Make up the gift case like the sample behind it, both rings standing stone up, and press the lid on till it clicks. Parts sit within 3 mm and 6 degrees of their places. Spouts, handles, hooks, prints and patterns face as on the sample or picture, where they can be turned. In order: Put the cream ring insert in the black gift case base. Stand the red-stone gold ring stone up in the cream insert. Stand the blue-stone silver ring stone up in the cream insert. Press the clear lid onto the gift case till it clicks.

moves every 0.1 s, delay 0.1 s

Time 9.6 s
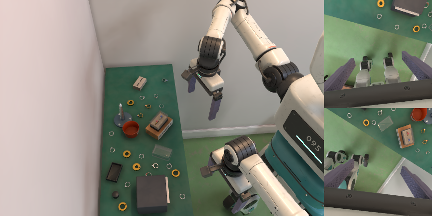C554 R534719413500600500454500589128e560664482 L547735338500600500454500589128e585667274

hold
R500503500 L500503500
R500510500e500510500 L500510500e500509500
R500518500e500518500 L500518500e500518500
R500522500e500522500 L500522500e500522500
R500520500e500521500 L499520500e500521500
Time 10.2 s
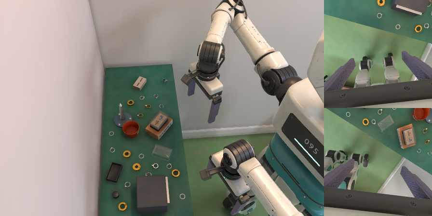C554 R534724413500600500454500589128e560668482 L547740338500600500454500589128e585671274

R500515500e501516500 L500515500e500517500
R500507500e501508500 L500507500e500509500
R500502500
hold
hold
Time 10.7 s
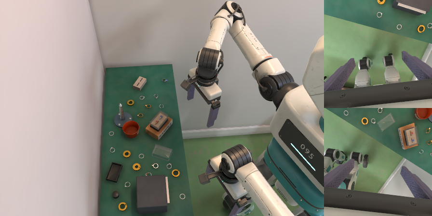C554 R534730413500600500454500589128e560675482 L547746338500600500454500589128e585678274

hold
B502500497
B510500487
B521499471
R498501500 L498501500 B532499456
L498501501 B540498445
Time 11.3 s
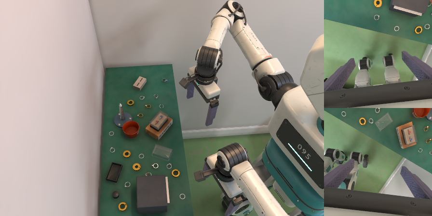C554 R532730415500600500458500591128e561675483 L542746340500600500458500591128e577678274

R500500501 B546498437
R500500501 B549497432
B549497432
B546497436
B540497443
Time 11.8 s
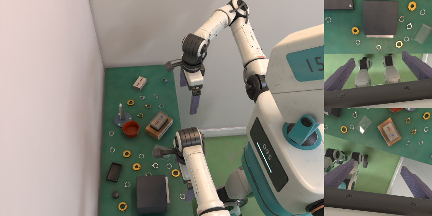C554 R522730430500600500481500598128e567676489 L513746355500600500481500598128e532678282

B532498454
B522499468
B511500484
R500499499 L501499499
hold
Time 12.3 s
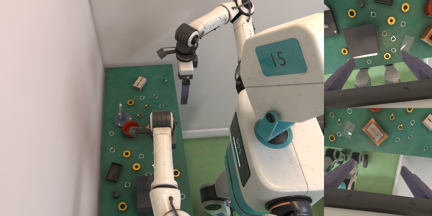C554 R518730440500600500496500600128e572676492 L498746367500600500496500600128e506678293

hold
R500501500
hold
hold
R499501501 L501500499
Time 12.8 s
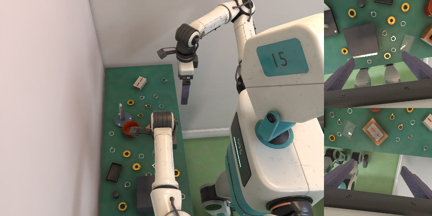C554 R519730440500600500496500600128e572675491 L499746367500600500496500600128e506678292

R495505506500501501500 L503500492
R490510511500503502471 L506500483
R485514516500505502500 L509500475
R481516521500506503500e498529505 L511500469
R478519524500506503500e505514503 L513500464
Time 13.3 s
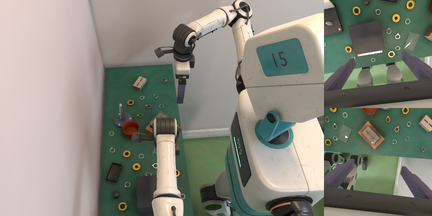C554 R514734445498600500500500600128e571683493 L501746360500600500496500600128e507678285

R474523528501507504500e509491499 L515500459
R472526533502508505500e510488499 L516500455
R471527534502509505500 L516500455
R471527534501509505500 L514500462
R471527533501508505500 L511500472
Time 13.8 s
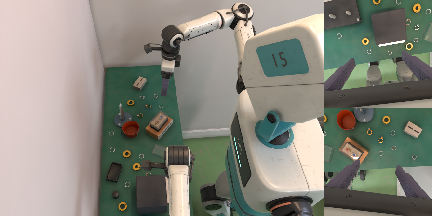C554 R500747461491600501514500599099e573685494 L509746337499600501496499600128e514679262

R470526533502508506500 L507500482
R470527534502509505500 L503500492
R470527534502509505500
R470526534502509505500
R471525533502508505500
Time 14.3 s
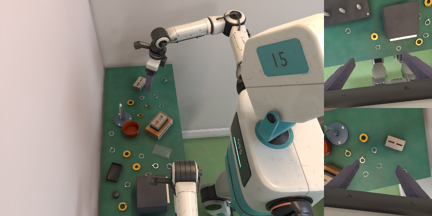C554 R484762479483598505530500595099e568695494 L512746329500600500496500600128e519680254

R472524532502508505500
R475521528502507504500
R482516520502506503500
R489509512502504503500
R495503505
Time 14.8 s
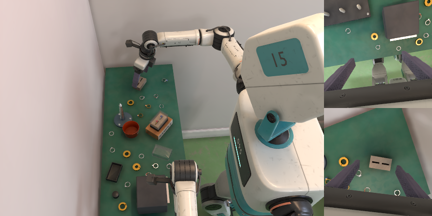C554 R471774495478597510543500590099e561710492 L512746329500600500496500600128e518680254

hold
hold
R501510502500500500484
R502519503
R502522502
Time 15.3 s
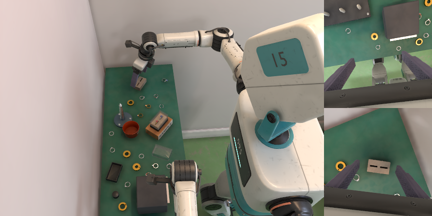C554 R470777496477597511544500590099e561711492 L512746329500600500496500600128e518680254

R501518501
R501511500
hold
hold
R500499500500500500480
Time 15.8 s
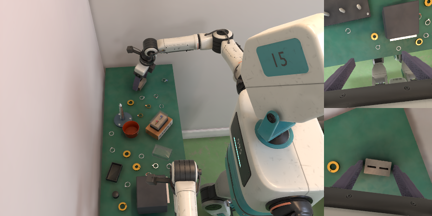C554 R471785497477597511544500590083e561713491 L512746329500600500496500600128e518680254

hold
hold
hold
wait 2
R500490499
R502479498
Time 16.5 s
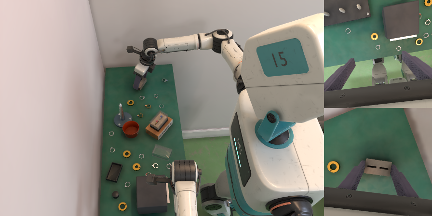C554 R471784497477597511544500590069e561713491 L512746329500600500496500600128e518680254

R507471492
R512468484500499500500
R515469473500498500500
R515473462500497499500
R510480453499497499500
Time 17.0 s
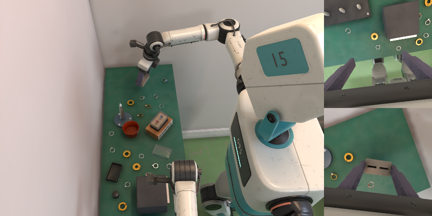C554 R476768487476596512542500591069e566702494 L512746329500600500496500600128e518680254

R504487449499497500500
R499493446499497500500
R496496445
R494498445500498499500
R492499445500497500500
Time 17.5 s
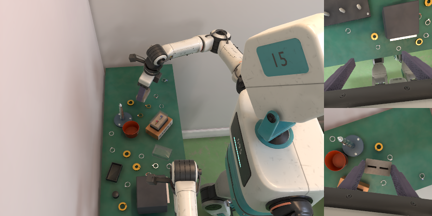C554 R477762458476597510538500592069e558713491 L512746329500600500496500600128e518680254

R490500445500497500500e461519478
R489501446499497500500e461506478
R487501446499497500500e461498478
R485502447499497500500e461493476
R483503448499497500500e462491473
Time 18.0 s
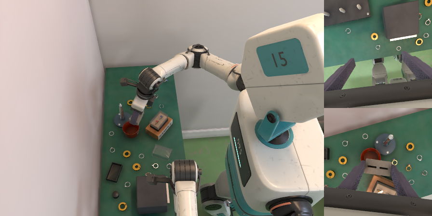C554 R471762428476597509533499594069e535722478 L512746329500600500496500600128e518680254

R482504448499497500500e465497469
R480508450
R477512453500498501500
R474516458500497501500
R472519464499497501500
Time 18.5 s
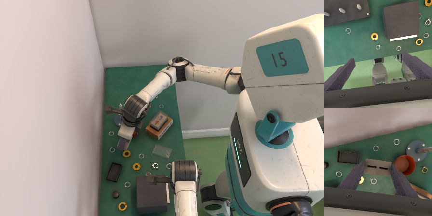C554 R459767401476597508529499596069e515721459 L512746329500600500496500600128e518680254

R476518474499498501500
R482514483499498501500
R490507492
hold
hold
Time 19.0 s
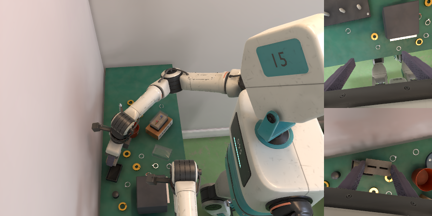C554 R449774390475597507526500597069e509723446 L512746329500600500496500600128e518680254

hold
R500502493501500501500
R501504486503499502500
R501506478504499504500
R500506475505499505500
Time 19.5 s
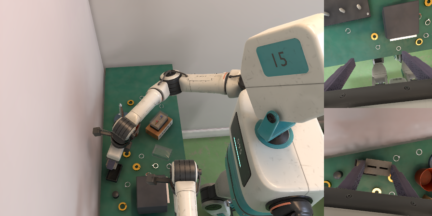C554 R449775386473596509525498597069e508724443 L512746329500600500496500600128e518680254

R501506480505499505500
R501505488505499505500
R501506495 L500500500
R500506498e502506497
R500506500
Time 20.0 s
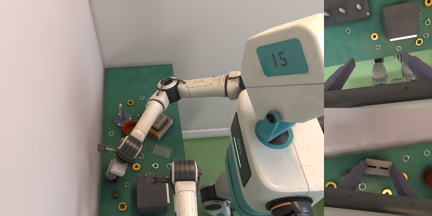C554 R450778378465592516524492597069e506725435 L512746329500600500496500600128e518680254

R500504500
R501502498
R503501496
R502501497497500498500
R500502500495500495500
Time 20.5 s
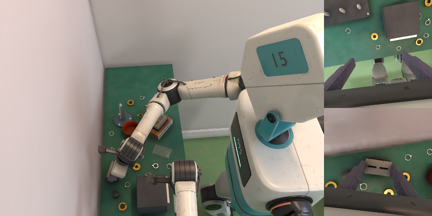C554 R450780377466593515524493597069e507726434 L512746329500600500496500600128e518680254

R498503502493500493500
R499505501493500493500
R499505501
R500506501
R500507501
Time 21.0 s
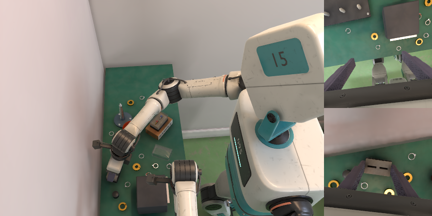C554 R450782378475597506524500597069e507727436 L512746329500600500496500600128e518680254

R500508501
R500507501
R500506501
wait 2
R500503501500500500518
R500501500
R500500500
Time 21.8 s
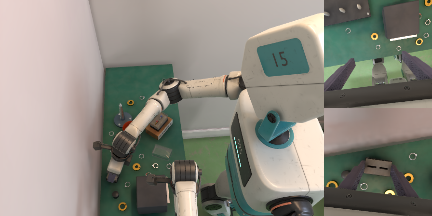C554 R450783378474596506524500597069e508728436 L512746329500600500496500600128e518680254

hold
hold
hold
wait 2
R500490501500501500500
R500479502500502500500
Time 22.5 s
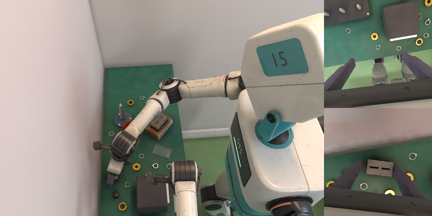C554 R450783378474596506524500597087e508727436 L512746329500600500496500600128e518680254

R501472505500508500500
R502471509501515501500
R502473511501518501500e494485499
R503477512501519501500e494479503
R504480513501519501500e494474506
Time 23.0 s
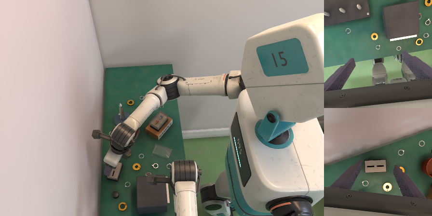C554 R451769381475596512542500591087e505721436 L512746329500600500496500600128e518680254

R505482515501519501460e495474507
R505483517501519501460e497476508
R505484518500519501460e498476508
R506487519500519500500e500476510
R507489521501519500460e501477510
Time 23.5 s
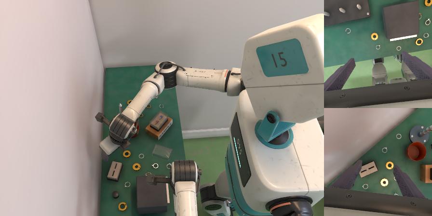C554 R453759390479595522572500569083e503707441 L512746329500600500496500600128e519680254

R507490522502519500461e502477510
R507492522501518500500e502477511
R507494523501519501500e505478512
R508496523501519500500e505478510
R508497523501519500500e505480509
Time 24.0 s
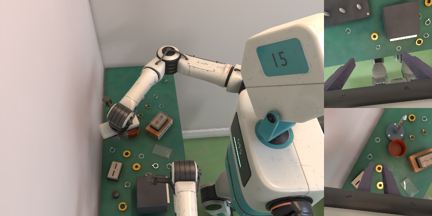C554 R457754402487595530592500539022e504695447 L512746329500600500496500600128e518680254

R508498524502519500500e506481509
R509498524501519500500e506483509
R508499523501519500500e506492510
R508499523501518500500e505492508
R509500523502518499500e507492510
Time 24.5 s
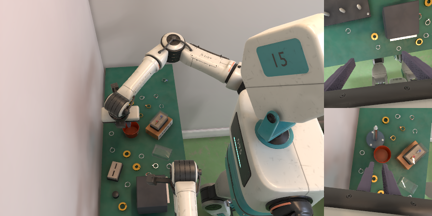C554 R462753415499594535600500503022e508686452 L512746329500600500496500600128e518680254

R509499523502519500500e506497510
R508500523501519500500e506495509
R508500523501519499500e507493509
R509500523501519499500e507494509
R509500523502519499500e507499510
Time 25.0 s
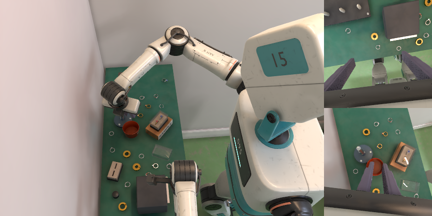C554 R467753428512593535594500467022e511682457 L512746329500600500496500600128e518680254

R508501522502519499500
R508502522501519499500
R509502522501518499500
R509503521501518499500
R508504521501519499500
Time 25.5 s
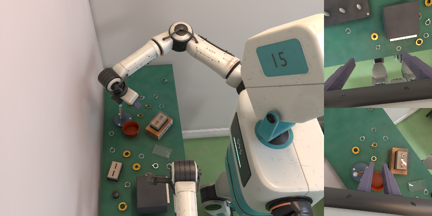C554 R472754441526592530576499435022e515683463 L512746329500600500496500600128e519680254

R507506521501519499500
R507507519501519499500
R507510518501519499500
R507512517501518499500
R506514516501518499500
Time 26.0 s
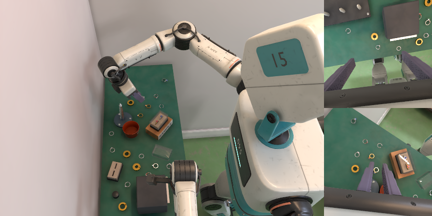C554 R476757452537591519547499412022e519686469 L512746329500600500496500600128e519680254

R506516514501519499500
R505518512501519499500
R504518511500518499500
R504519509500518499500
R503521507500519499500
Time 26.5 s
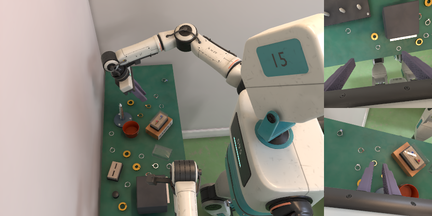C554 R479766459544590506513500401022e521692472 L512746329500600500496500600128e519680254

R502522507500519499500
R502521506500518499500
R502519505500516499500
R501515503500513499500
R501508501
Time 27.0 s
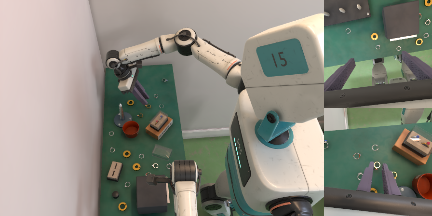C554 R481778463545588490478500402022e522698473 L512746329500600500496500600128e519680254

R500502500
hold
R500500500500500500500
R500501501
R501504500499500497500
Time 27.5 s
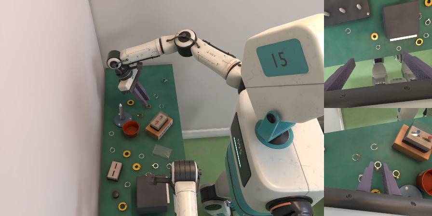C554 R481780463545588487472500404022e522699473 L512746329500600500496500600128e519680254

R502509499498500493500
R502513499498500491500
R502514499498500492500
R501512499499500495500
R500509499
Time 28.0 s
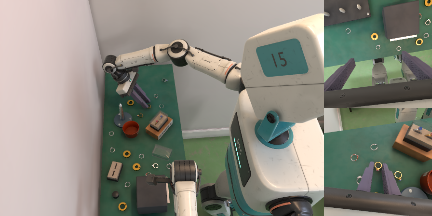C554 R482785463555582484472500404022e515706464 L512746329500600500496500600128e519680254

R500505500
hold
hold
R499502500500499500497
R498500501
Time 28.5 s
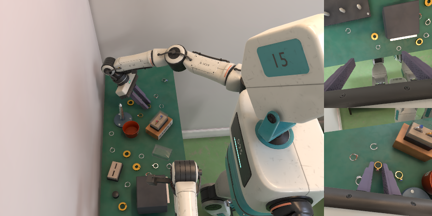C554 R482786463557581484472500404022e513708461 L513746329500600500496500600128e518680254

R498500501500500500496
hold
R500500500500500501497
hold
R500500500500500500497
